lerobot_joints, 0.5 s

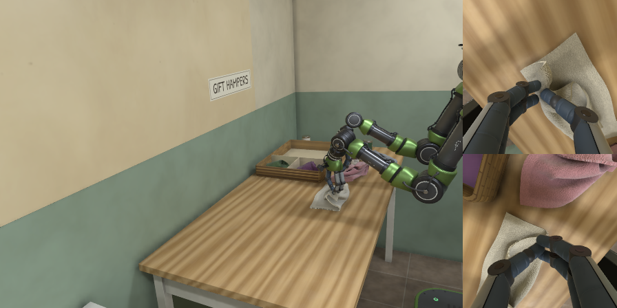R joints -8 18 103 14 -88 160, 589 -130 880, -6 -4 -100, -85 -52 7, 0, tips 0 -2 144, 12 4 146, -12 2 145. L joints -12 16 104 14 -87 158, 568 99 861, -7 6 -100, 80 -60 -9, 0, tips 0 9 145, 12 -6 147, -12 -8 147. Torso joints 568. Base. Camera 225 1556 1500, 47 -83 -29, -88 -47 -8
{"right_j1.pos": -7.6, "right_j2.pos": 18.0, "right_j3.pos": 103.1, "right_j4.pos": 13.9, "right_j5.pos": -87.7, "right_j6.pos": 159.5, "right_grip.pos": 0, "right_thumb_x.pos": 0.0, "right_thumb_y.pos": -1.8, "right_thumb_z.pos": 144.1, "right_index_x.pos": 11.5, "right_index_y.pos": 3.7, "right_index_z.pos": 145.7, "right_middle_x.pos": -11.5, "right_middle_y.pos": 2.4, "right_middle_z.pos": 145.5, "left_j1.pos": -11.7, "left_j2.pos": 15.5, "left_j3.pos": 103.5, "left_j4.pos": 13.8, "left_j5.pos": -86.7, "left_j6.pos": 158.2, "left_grip.pos": 0, "left_thumb_x.pos": 0.0, "left_thumb_y.pos": 9.3, "left_thumb_z.pos": 145.2, "left_index_x.pos": 11.5, "left_index_y.pos": -6.3, "left_index_z.pos": 147.1, "left_middle_x.pos": -11.5, "left_middle_y.pos": -7.6, "left_middle_z.pos": 146.7, "t1.pos": 567.7, "forward.pos": 0.0, "left.pos": 0.0, "turn_left.pos": 0.0}

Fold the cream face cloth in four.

{"right_j1.pos": -7.7, "right_j2.pos": 21.7, "right_j3.pos": 96.1, "right_j4.pos": 13.1, "right_j5.pos": -85.7, "right_j6.pos": 158.7, "right_grip.pos": 0, "right_thumb_x.pos": 0.0, "right_thumb_y.pos": 6.2, "right_thumb_z.pos": 140.1, "right_index_x.pos": 11.5, "right_index_y.pos": -2.3, "right_index_z.pos": 142.7, "right_middle_x.pos": -11.5, "right_middle_y.pos": -4.6, "right_middle_z.pos": 142.5, "left_j1.pos": -11.8, "left_j2.pos": 19.0, "left_j3.pos": 97.7, "left_j4.pos": 12.6, "left_j5.pos": -86.9, "left_j6.pos": 158.1, "left_grip.pos": 0, "left_thumb_x.pos": 0.0, "left_thumb_y.pos": -7.2, "left_thumb_z.pos": 136.9, "left_index_x.pos": 11.5, "left_index_y.pos": 7.2, "left_index_z.pos": 140.6, "left_middle_x.pos": -11.5, "left_middle_y.pos": 5.4, "left_middle_z.pos": 140.5, "t1.pos": 567.7, "forward.pos": 0.0, "left.pos": 0.0, "turn_left.pos": 0.0}
